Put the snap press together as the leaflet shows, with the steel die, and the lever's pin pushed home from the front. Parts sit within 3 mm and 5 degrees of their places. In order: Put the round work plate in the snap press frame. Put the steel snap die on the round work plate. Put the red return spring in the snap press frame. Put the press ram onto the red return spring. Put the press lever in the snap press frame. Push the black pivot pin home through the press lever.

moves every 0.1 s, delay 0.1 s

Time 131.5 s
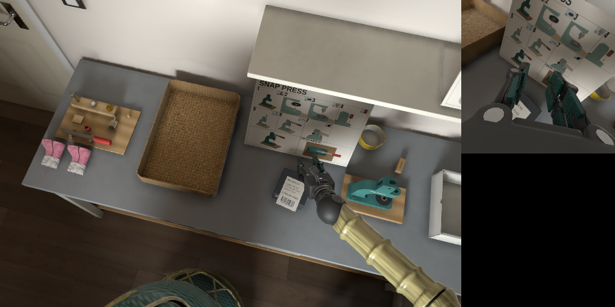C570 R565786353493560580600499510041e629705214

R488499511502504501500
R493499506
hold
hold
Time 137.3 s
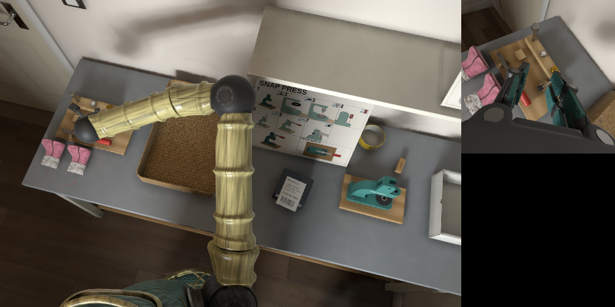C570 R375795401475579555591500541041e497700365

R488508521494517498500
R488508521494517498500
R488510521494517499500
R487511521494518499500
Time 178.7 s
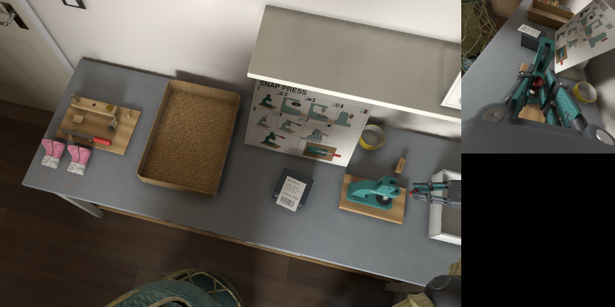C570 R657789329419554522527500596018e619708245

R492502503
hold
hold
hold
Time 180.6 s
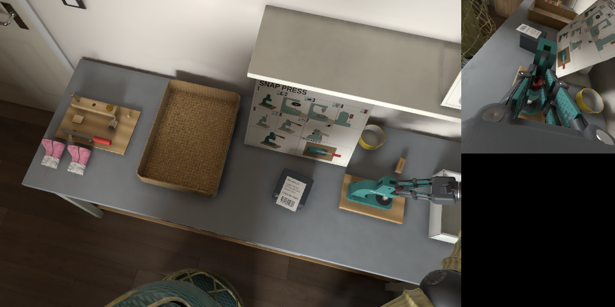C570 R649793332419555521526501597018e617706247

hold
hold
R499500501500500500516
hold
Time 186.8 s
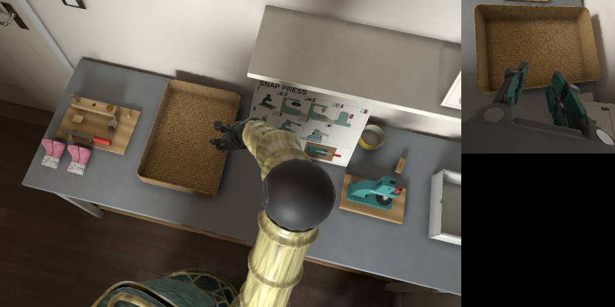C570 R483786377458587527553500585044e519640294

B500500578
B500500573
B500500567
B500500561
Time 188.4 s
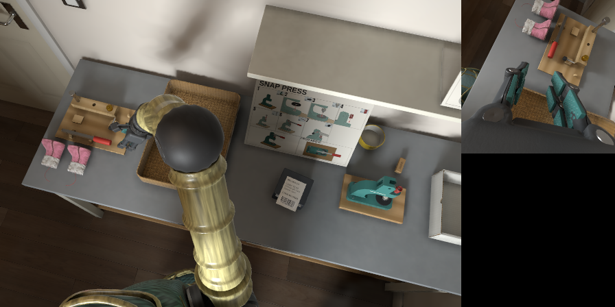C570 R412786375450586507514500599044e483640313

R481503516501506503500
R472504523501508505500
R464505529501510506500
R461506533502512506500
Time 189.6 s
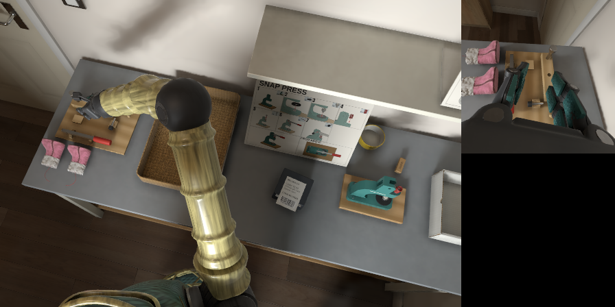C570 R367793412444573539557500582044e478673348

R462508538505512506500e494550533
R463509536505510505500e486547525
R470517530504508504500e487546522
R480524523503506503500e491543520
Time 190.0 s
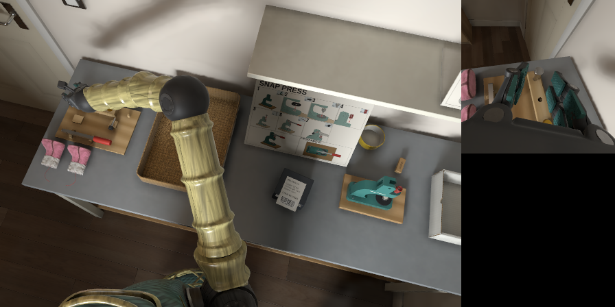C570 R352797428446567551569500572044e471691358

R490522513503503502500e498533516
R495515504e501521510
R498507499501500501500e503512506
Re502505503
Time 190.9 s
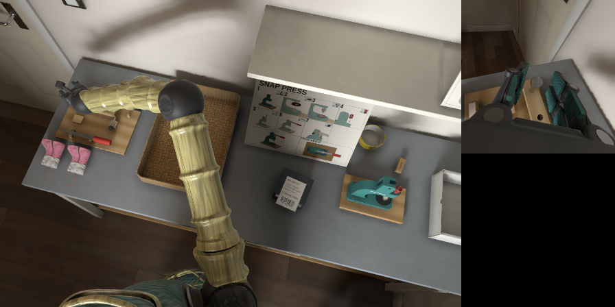C570 R348806433447564555572500569044e470701363

R500506500
R500512499
R500518500
R500517500
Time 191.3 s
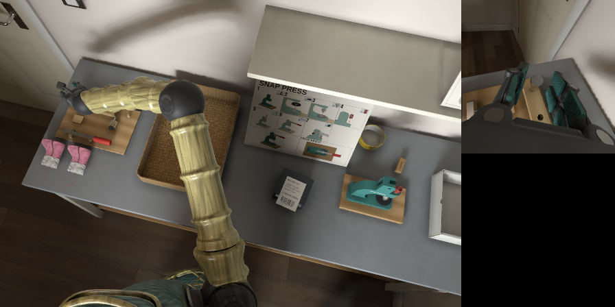C570 R348809433447564555572500569044e471705365

R499513499
R499506499
hold
R500500500
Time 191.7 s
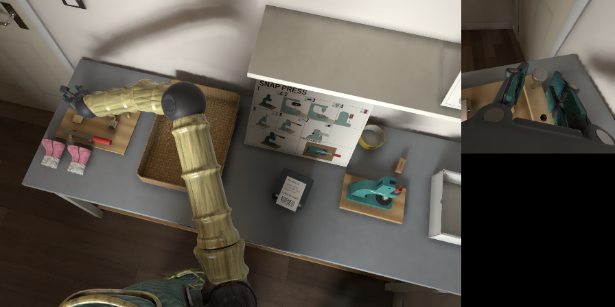C570 R348814433447564555572500569044e471709366

R500501499500500500469
hold
R499500499
hold
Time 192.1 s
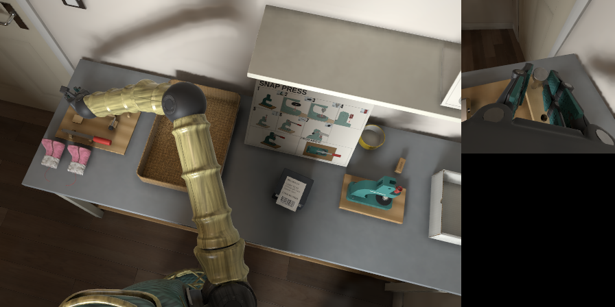C570 R348814433447564555572500569024e471709366

hold
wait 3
R500494500
R500488500
R500481500
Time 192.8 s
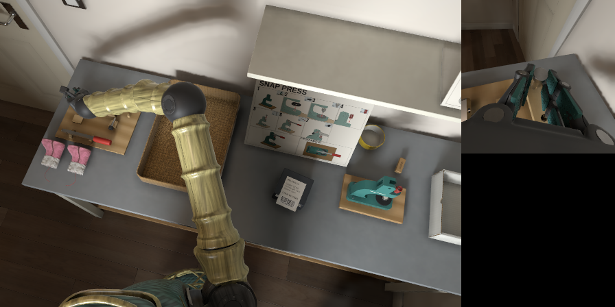C570 R348813433447564555572500569024e471707366

R500477500
R501475500
R503473499
R511469495e506469487
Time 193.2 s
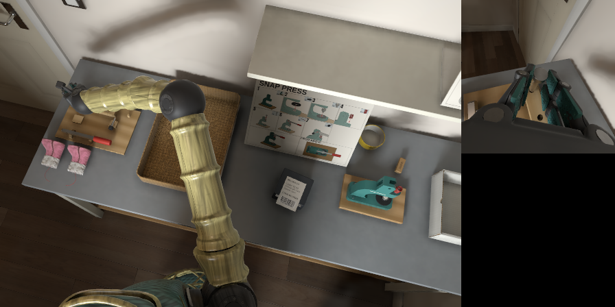C570 R348804433447564555572500569024e471698362

R521465490499500499500e516462485
R533470483e529464487
R542478479498499498500e538469489
R546484477e543473490
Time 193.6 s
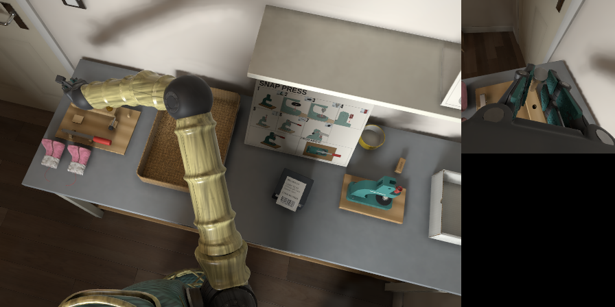C570 R361790426448566554572500570024e483684357

R548485477498499498500e544474489
R548486476498499498500e544476487
R548487476498499498500
R548488477498499498500
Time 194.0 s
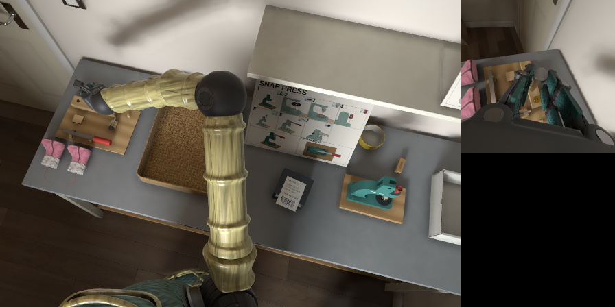C570 R381784416448568552571500571024e503675352

R549488477498499498500
R549488476498499498500
R549488475498499498500
R549489476
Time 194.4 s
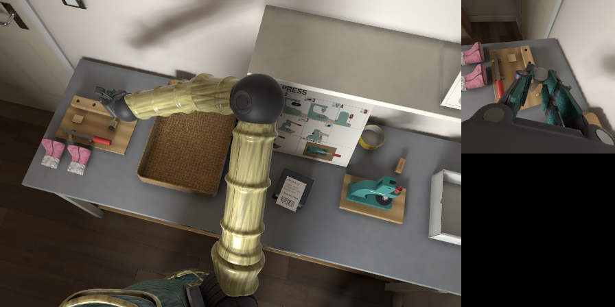C570 R400779407449570550570500572024e522667343

R549489477498499498500
R548488477498499498500
R547487476498500498500
R543489478498500498500
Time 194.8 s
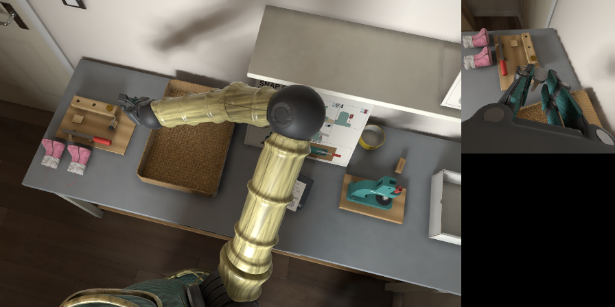C570 R420774397449572548569500573024e540659330

R537491482498499498500
R526494488
R515496493
R507499496
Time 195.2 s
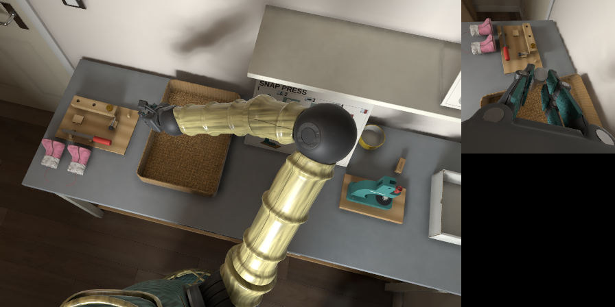C570 R434771390450573546568500573024e545653318

hold
hold
hold
hold
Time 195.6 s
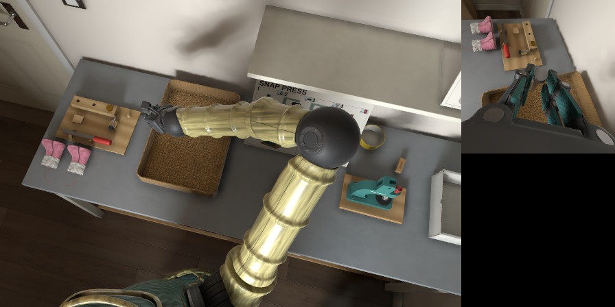C570 R435771389451574546568500573024e545652318

hold
R498500500
hold
hold
hold
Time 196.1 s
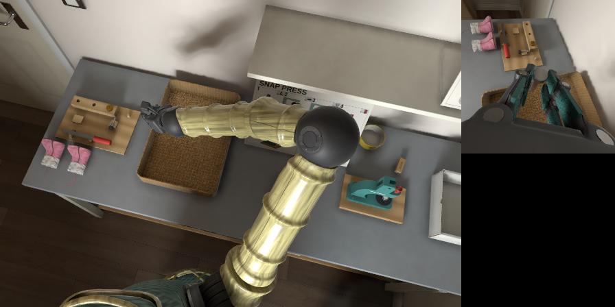C570 R435771390451574546568500573024e545652318

hold
R501499500 B500500498
B500500492
B500500483
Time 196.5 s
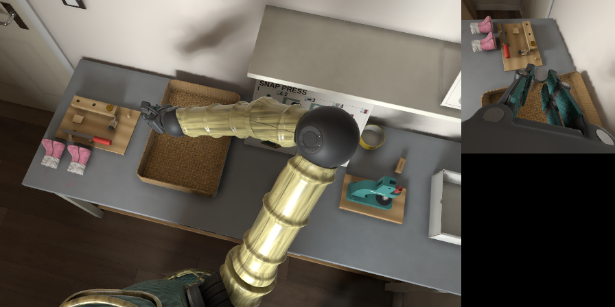C570 R436771390451574546569500573024e546652317

B500500473
B500500463
R501499499 B500500454
R501499499 B500500447
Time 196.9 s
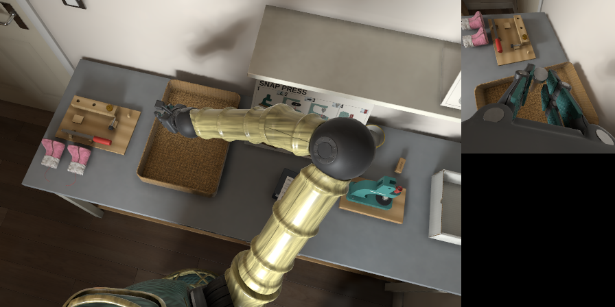C570 R452771391455574550575500566024e557652307

R501499499 B500500440
B500500433
B500500427
R501499499 B500500423
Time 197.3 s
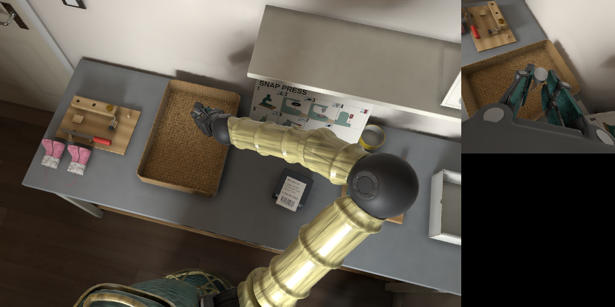C570 R486771388465574558586500551024e574652285

R501499499500501500500 B500500421
B500500419
B500500418
B500500417
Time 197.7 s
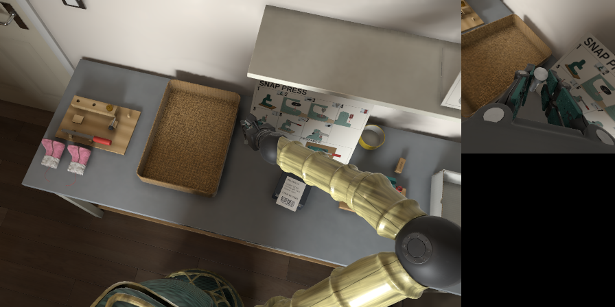C570 R528771375480574564596500529024e589652254

B500500419
B500500422
B500500426
B500500432
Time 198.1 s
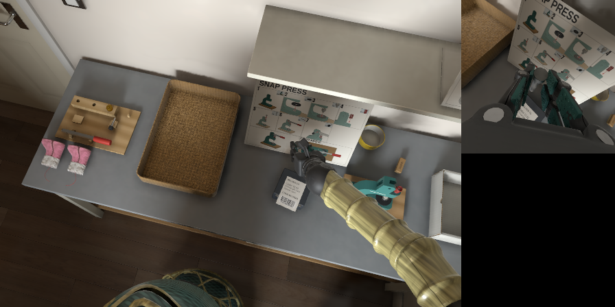C570 R565771353496574567600500505024e596652222

B500500436
R499499501 B500500443
B500500451
R498500501499500500500 B500500459
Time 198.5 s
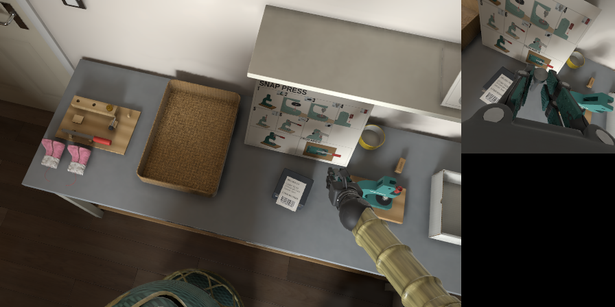C570 R589771331508574567599500487024e595652197

R498500501 B500500468
B500500478
B500500487
R499500502
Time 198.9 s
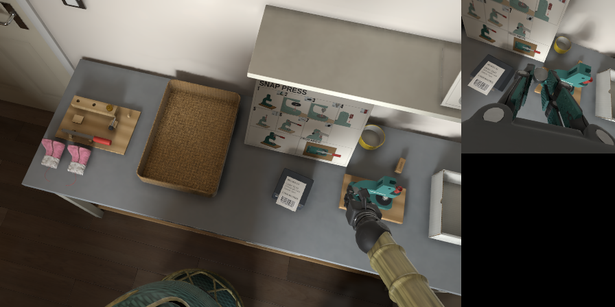C570 R599771319514574565598500479024e593651188

hold
hold
hold
hold
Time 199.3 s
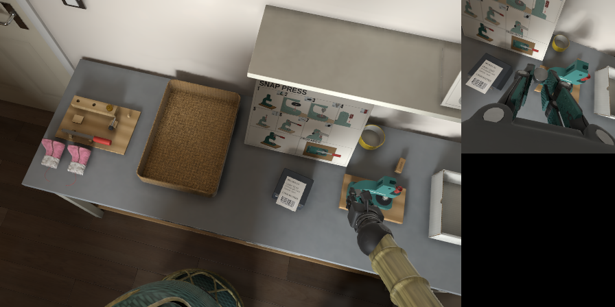C570 R599771319514574565598500478024e593651189

hold
hold
R503499500500498500500
R507499500501495500500
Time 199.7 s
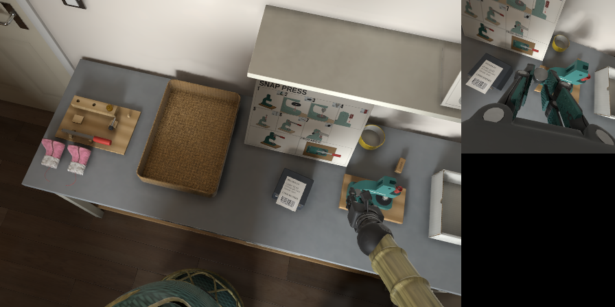C570 R599771319514574565598500479024e592650189

R514498500501491500500
R522497499502488499500
R528494500503485499500
R531495498502482499500
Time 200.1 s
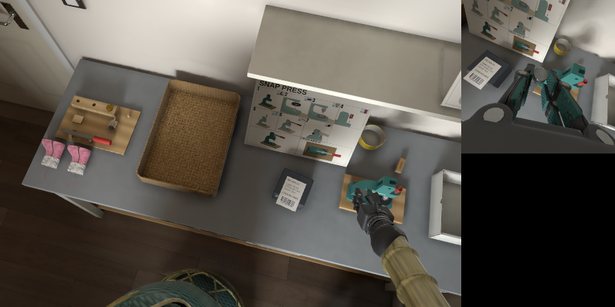C570 R607771319504573569600500493024e580642200

R533496497501481500500
R533497497502481500500
R533497497502481500500
R533496497502481501500e520516514
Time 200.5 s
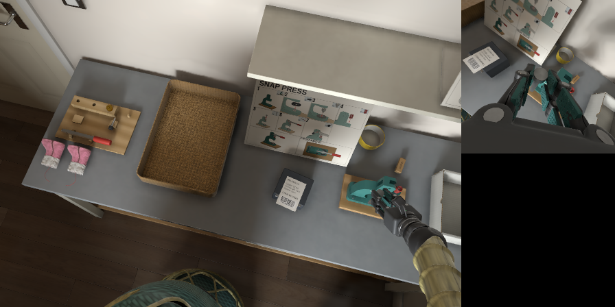C570 R621769317485571569598500522024e581644209

R532496499502482501500
R531497501502482500500
R531497501502481500500
R531497503502481501500
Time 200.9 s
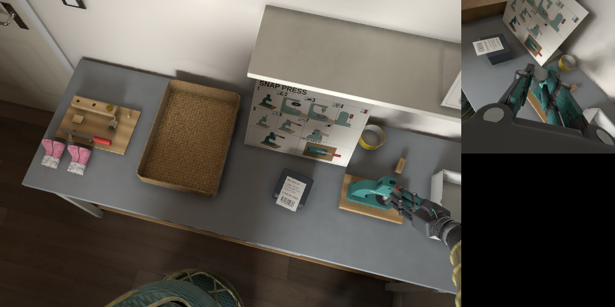C570 R635767317466569563588500548024e591652215

R530498508501481501500
R529498512501481501500
R528497516502481502500
R525498519502482502500
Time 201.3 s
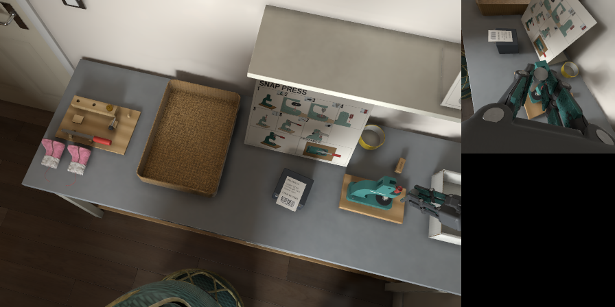C570 R648766320447568552570500571024e602667224

R515504521502484502500
R502509522502487502500
R493510516501493501500
R490507508
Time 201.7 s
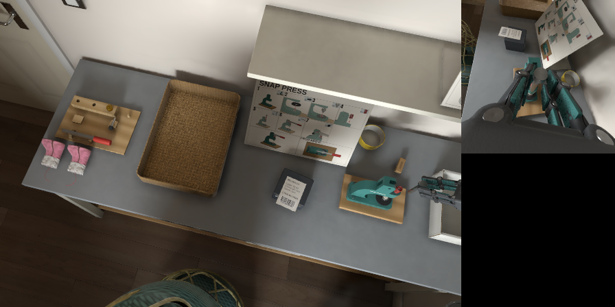C570 R653769329435565539552500585024e608679235

R492502502501500500500
hold
hold
hold
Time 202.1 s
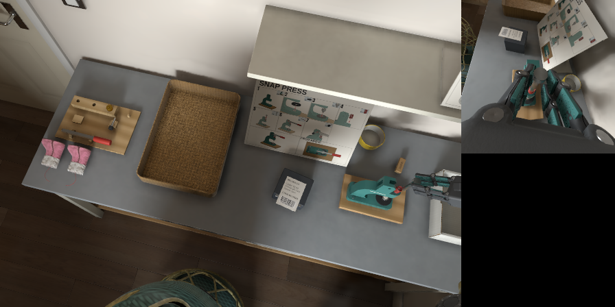C570 R651770330435565540552500585024e608679235

hold
hold
R499499499
hold
hold
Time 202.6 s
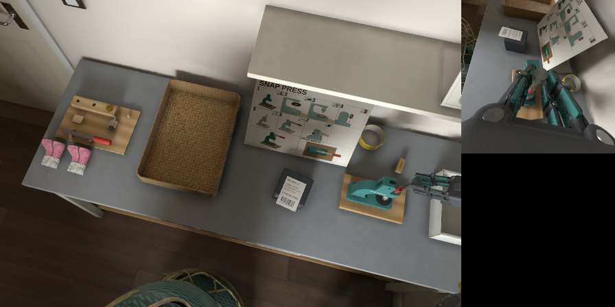C570 R651770330435565540552500585024e608679235

hold
R497501502
R495503503
R495505503
R497505503
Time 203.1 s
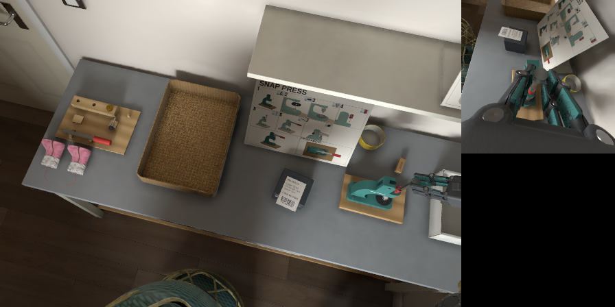C570 R650771330435565540552500585024e608679235

R499505501
R499505500
hold
R499500500
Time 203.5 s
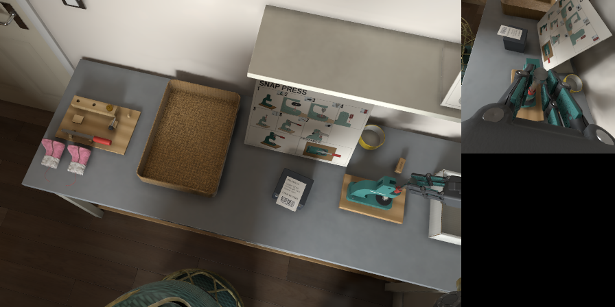C570 R650774331435565540552500585024e609680236

hold
hold
R500504500
R500510500
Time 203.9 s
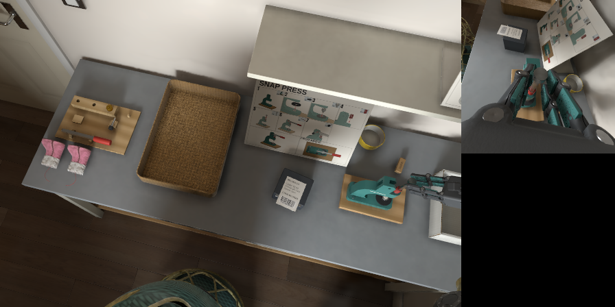C570 R650775331435565540552500585024e609681236

R499514501
R499513501
R499511500
R500507499
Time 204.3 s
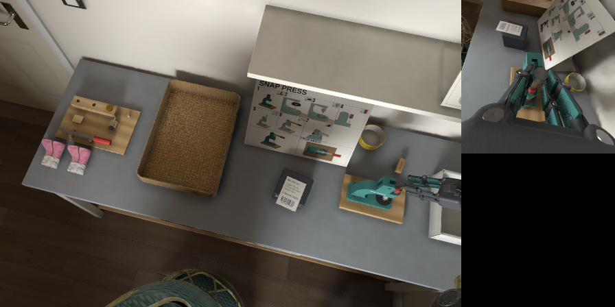C570 R650780331435565540552500585024e610683237

R500503500
R499500500
hold
R499499500
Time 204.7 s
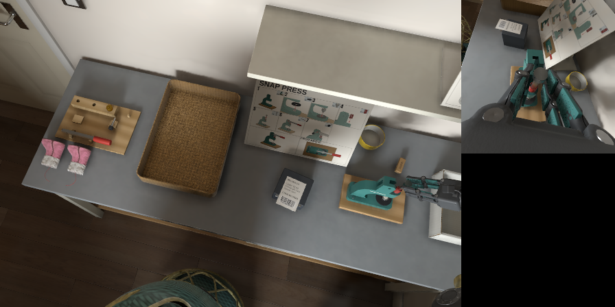C570 R650781331435565540552500585024e610684237

hold
R500503500
R499508500
R499515500
R500520500
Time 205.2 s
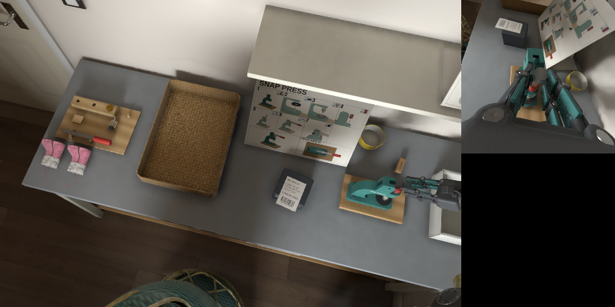C570 R650784331435565540552500585024e611686238

R500520500
R500517500
R499512500500500499500
R499507500
